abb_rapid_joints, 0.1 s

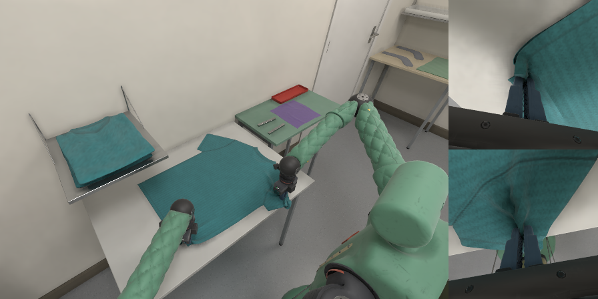R joints 106 47 -109 140 -87 77 -86, 484 -123 24, -3 0 -100, -6 -100 0, 5. L joints 104 69 -109 125 92 -83 97, 607 347 16, -3 0 -100, 66 -75 -2, 4. Torso joints 461. Base. Camera 127 569 990, 56 -49 -67, -66 -75 0
T_ROB_R: MoveAbsJ [106.0,46.7,-109.4,139.8,-87.4,76.5,-85.6], vmax, fine, tool0;
T_ROB_R: g_MoveTo 5.1;
T_ROB_L: MoveAbsJ [104.2,68.6,-109.0,125.4,91.6,-83.2,96.9], vmax, fine, tool0;
T_ROB_L: g_MoveTo 4.2;
Set_torso [461.3];
Set_base [0.0,0.0,0.0];

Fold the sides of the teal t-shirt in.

T_ROB_R: MoveAbsJ [106.6,47.0,-108.1,138.5,-83.7,77.4,-87.9], vmax, fine, tool0;
T_ROB_R: g_MoveTo 6.6;
T_ROB_L: MoveAbsJ [104.4,68.0,-108.7,124.4,93.4,-84.2,96.3], vmax, fine, tool0;
T_ROB_L: g_MoveTo 0.0;
